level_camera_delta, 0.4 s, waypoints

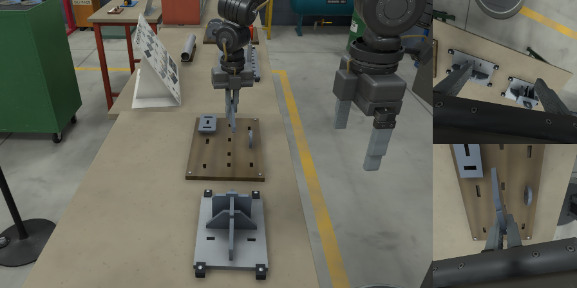R 43 494 964, 0 100 -1, 99 0 16, 8. L 216 309 491, 0 100 0, 10 0 -100, 110. Camera 1482, 0 54 84, 100 0 0

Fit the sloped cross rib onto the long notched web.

R502486386501451500492 L500501499500500500500
